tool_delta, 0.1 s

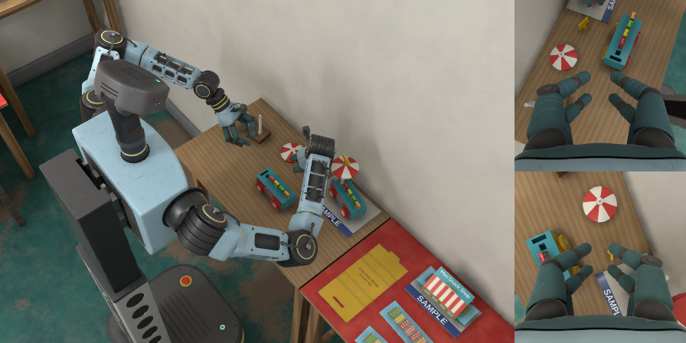R 131 1468 1082, -12 90 42, 96 0 26, 22, tips 19 -19 131, 19 19 131, -19 19 131, -19 -19 131. L -55 1441 1163, 53 79 -31, -50 0 -86, 25, tips 19 21 131, 19 -21 131, -19 -21 131, -19 21 131. Base. Camera 1578, -1 81 58, 100 2 0

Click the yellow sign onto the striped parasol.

R510527534503493493499t500501500i500500500m500500500r500501499 L453474455512501485501t500500500i500500501m500500500r500501500 B500500500
